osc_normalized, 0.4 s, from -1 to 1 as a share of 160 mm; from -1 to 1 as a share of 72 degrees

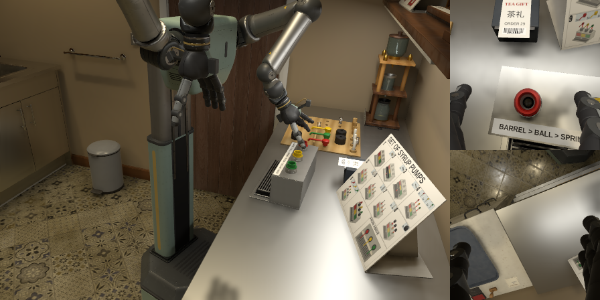R 449 -500 1320, 0 0 -100, 0 100 0, 126, tips 0 -75 145, 23 74 147, 0 74 147, -23 74 147. L 484 140 1039, 56 25 -79, 29 -95 -10, 124, tips 0 70 147, 23 -99 132, 0 -72 148, -23 -103 129. Base. Camera 974 -1141 1626, -51 74 -44, 82 58 3

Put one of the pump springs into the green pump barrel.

[0.002, -0.002, -0.001, 0.000, 0.000, 0.000, -1.00, 0.000, 0.000, 0.000, 0.000, 0.000, 0.000, 0.000, 0.000, 0.000, 0.000, 0.000, 0.000, -0.002, 0.049, 0.068, -0.014, -0.023, 0.003, -1.00, 0.000, -0.019, -0.002, 0.000, 0.006, 0.006, 0.000, 0.020, -0.004, 0.000, 0.000, 0.000, 0.000, 0.000, 0.000]
